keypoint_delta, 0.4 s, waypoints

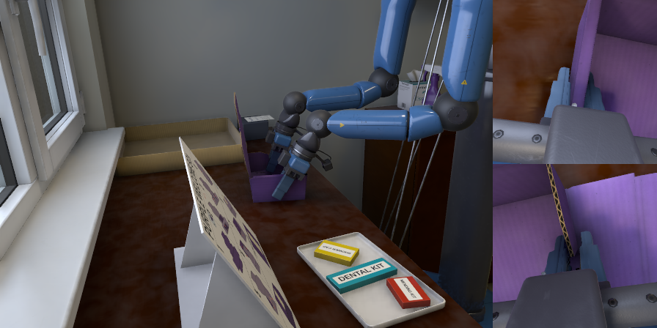R 53 483 1280, -38 93 0, -1 0 100, 16. L 62 478 1060, -52 85 -2, -3 0 100, 15. Base. Camera 503, -2 34 94, 100 5 0

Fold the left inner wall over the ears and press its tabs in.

R496493501501499499500499499 L500514499494497494494496503 B500500500
